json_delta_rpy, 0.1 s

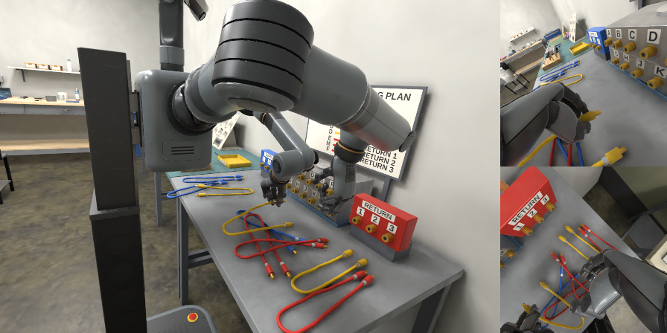R 372 -303 1032, -7 78 -62, 5 -62 -78, 48, tips 17 14 123, 26 79 125, 6 79 124, -13 40 67. L 393 -86 898, 23 2 -97, 0 -100 -2, 7, tips 17 -37 121, 25 -63 124, 6 -59 123, -13 -42 57. Base. Camera -91 -737 1279, 46 83 -30, 88 -46 8

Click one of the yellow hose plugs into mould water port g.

{"right": {"position": {"x": 2.2, "y": 11.7, "z": -8.9}, "rotation": {"roll": -3.6, "pitch": -0.4, "yaw": -0.2}}, "left": {"position": {"x": -2.0, "y": 6.6, "z": 5.3}, "rotation": {"roll": -2.9, "pitch": -1.2, "yaw": 1.3}, "grip": 0.00}}
